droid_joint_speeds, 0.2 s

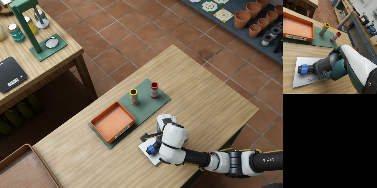R joints 24 11 102 -28 -112 62, 450 -386 992, 1 0 -100, 19 -98 0, 50, tips 14 14 125, 21 78 126, 4 79 126, -13 75 121, -28 77 109. Torso joints 403. Base. Camera 472 69 2012, 6 -53 -84, -100 -3 -5

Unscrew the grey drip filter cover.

[0.01, -0.01, -0.01, -0.03, 0.00, 0.01, 0.66, 0.009, 0.111, -0.027, 0.001, -0.059, -0.010, 0.000, -0.032, -0.005, 0.000, 0.000, 0.000, 0.000, 0.000, 0.000, 0.000, 0.000, 0.000, 0.00]
